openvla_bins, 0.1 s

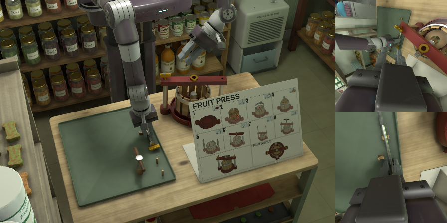R -77 80 1727, 13 67 73, 94 -32 14, 15. L 64 -196 1641, -66 69 30, 68 38 62, 28. Base. Camera 2173, 1 -72 -69

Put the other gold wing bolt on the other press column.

128 129 129 128 128 128 41 128 128 128 128 128 128 77 128 128 128
